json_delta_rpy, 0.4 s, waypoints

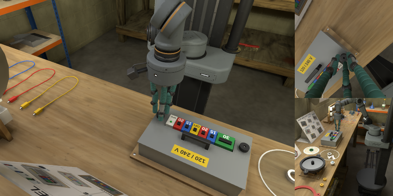R 505 46 945, 0 0 -100, -12 -99 0, 27. Camera 933 198 1401, -68 -32 -66, -45 89 3

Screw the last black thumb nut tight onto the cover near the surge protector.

{"arm": {"position": {"x": 0.7, "y": -0.1, "z": 0.1}, "rotation": {"roll": 0.0, "pitch": 0.0, "yaw": -0.6}, "grip": 0.11}}
